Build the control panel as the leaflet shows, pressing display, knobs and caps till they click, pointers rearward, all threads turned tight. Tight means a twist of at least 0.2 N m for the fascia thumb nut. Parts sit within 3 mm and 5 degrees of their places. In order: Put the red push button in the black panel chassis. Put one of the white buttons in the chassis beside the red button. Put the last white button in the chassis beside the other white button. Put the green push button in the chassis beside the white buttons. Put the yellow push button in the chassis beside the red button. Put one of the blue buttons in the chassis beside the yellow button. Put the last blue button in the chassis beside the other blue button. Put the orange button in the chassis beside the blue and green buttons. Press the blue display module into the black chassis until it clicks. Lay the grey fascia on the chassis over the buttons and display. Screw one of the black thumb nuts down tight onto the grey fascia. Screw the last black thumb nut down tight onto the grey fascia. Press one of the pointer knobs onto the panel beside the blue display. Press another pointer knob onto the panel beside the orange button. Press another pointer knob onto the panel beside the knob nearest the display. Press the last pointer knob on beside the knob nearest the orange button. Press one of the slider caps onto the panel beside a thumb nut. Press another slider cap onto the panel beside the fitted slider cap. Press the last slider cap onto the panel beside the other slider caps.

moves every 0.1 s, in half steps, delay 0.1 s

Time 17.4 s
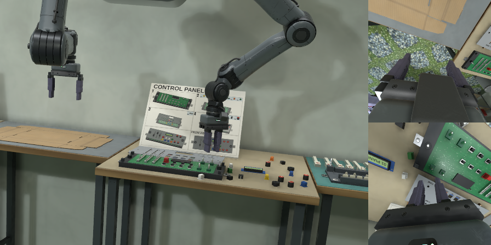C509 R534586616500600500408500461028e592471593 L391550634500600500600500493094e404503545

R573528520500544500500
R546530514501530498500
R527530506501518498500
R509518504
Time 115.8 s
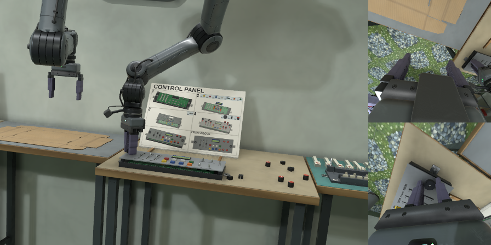C509 R458591611500600500452500587031e518483634 L391550634500600500600500493094e404503545

hold
hold
hold
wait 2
R501500498500548500500
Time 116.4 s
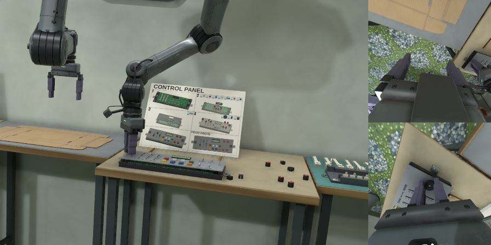C509 R457591611500600500452500588024e518483634 L391550634500600500600500493094e404503545

R501500498500594500500
R501500498500608500500
R501500498500610500500
R501500498500610500500
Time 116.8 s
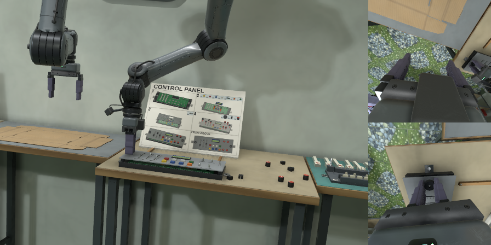C509 R457591611500600500506500600024e524489628 L391550634500600500600500493094e404503545

R501500498500610500500
R501500498500612500500
R499500497500612500500
R499500497500610500500e520536434
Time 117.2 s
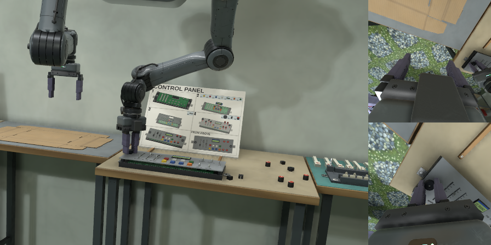C509 R457591611500600500585500553024e530497618 L391550634500600500600500493094e404503545

R499500497500610500500
R498500499500610500500
R498500499500610500500
R498498499500612500500
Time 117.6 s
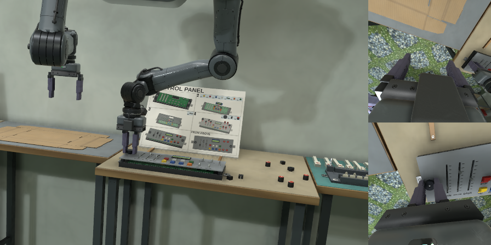C509 R457591611500600500596500472024e533504603 L391550634500600500600500493094e404503545

R498498499500612500500
R498498499500610500500
R498498499500610500500
R499498497500610500500
